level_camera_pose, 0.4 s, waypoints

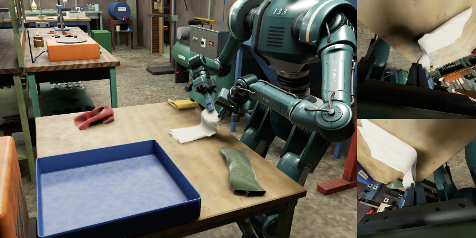R 138 435 1208, 27 74 -62, 53 42 74, 3. L 170 433 1133, -27 74 62, -90 -43 12, 3. Base. Camera 518, 1 37 93, 100 -2 0
R535609552527574438553542574003 L542608533473574562410457512003 B500500500

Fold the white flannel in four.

R530608550527574439575524562004 L538607531474574561404475489003
